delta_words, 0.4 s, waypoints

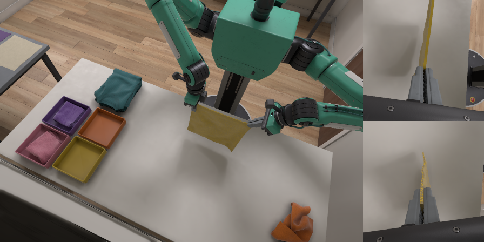R 87 774 516, 6 100 -4, 41 1 91, 3. L 309 741 422, -53 82 23, 40 0 92, 3. Base. Camera 1049, 3 86 50, 100 -4 0

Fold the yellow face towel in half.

R right 0 tipaway 0 open 1 L down 1 away 1 tipaway 0 open 1 B500500500
